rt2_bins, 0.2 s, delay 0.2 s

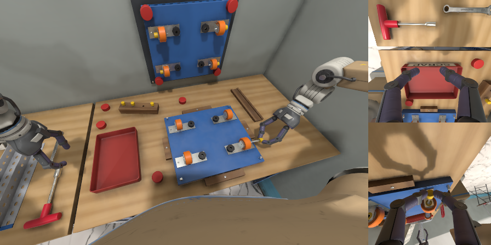R 271 -405 59, -21 57 -79, -97 0 25, 9, tips 0 -12 144, 0 14 146. L 349 319 140, 0 0 -100, 100 5 0, 42, tips 0 30 146, 0 -29 147. Base. Camera 91 -19 553, 56 -14 -81, -25 -97 0

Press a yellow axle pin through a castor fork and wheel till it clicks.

0 129 130 128 130 128 132 255 128 128 128 128 128 128 128 128 128 128 128 128 169 128 128 128 128 128 128 128 128 128
